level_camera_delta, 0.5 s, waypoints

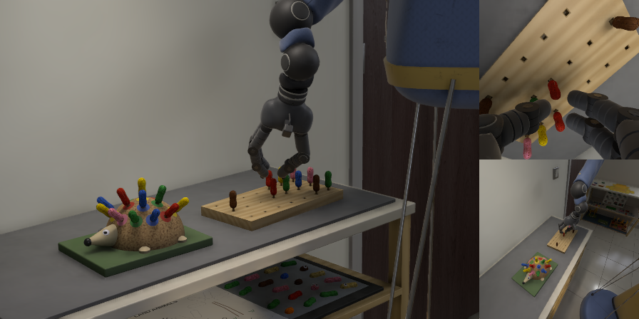R 61 459 1707, -21 93 31, -97 -24 5, 18, tips 0 -21 177, 15 19 178, -15 19 178. Base. Camera 1357, -1 25 97, 100 3 0

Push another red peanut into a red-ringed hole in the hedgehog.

R500524501500499500501t500500500i500500500 B500500500
